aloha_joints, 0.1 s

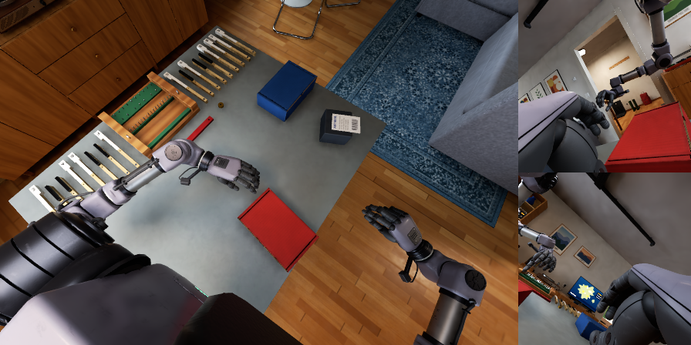R joints 4 37 92 127 -74 -85, 446 -224 901, 21 79 -58, 15 56 82, 23, tips 15 28 124, 22 66 125, 5 66 125, -11 40 66, -27 38 60. L joints -20 40 129 103 -60 -57, 306 152 894, 1 -62 -78, -30 75 -60, 65, tips 15 -7 124, 24 -87 126, 5 -87 126, -14 -87 121, -36 -87 109. Torso joints 598. Base. Camera 204 28 1522, 26 17 -95, 55 -84 0
[-0.350, 0.704, 2.255, 1.798, -1.041, -0.990, 0.68, 0.015, -0.007, 0.124, 0.024, -0.087, 0.126, 0.005, -0.087, 0.126, -0.014, -0.087, 0.121, -0.036, -0.087, 0.109, 0.063, 0.639, 1.606, 2.218, -1.285, -1.483, 0.24, 0.015, 0.028, 0.124, 0.022, 0.066, 0.125, 0.005, 0.066, 0.125, -0.011, 0.040, 0.066, -0.027, 0.038, 0.060, 0.598, 0.000, 0.000, 0.000]

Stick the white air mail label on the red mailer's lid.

[-0.349, 0.705, 2.254, 1.799, -1.042, -0.989, 0.67, 0.016, -0.008, 0.124, 0.024, -0.087, 0.126, 0.005, -0.087, 0.126, -0.015, -0.087, 0.121, -0.036, -0.087, 0.109, 0.063, 0.639, 1.607, 2.217, -1.286, -1.482, 0.24, 0.015, 0.028, 0.124, 0.022, 0.066, 0.125, 0.005, 0.066, 0.125, -0.011, 0.040, 0.066, -0.027, 0.038, 0.060, 0.598, 0.058, -0.011, 0.022]
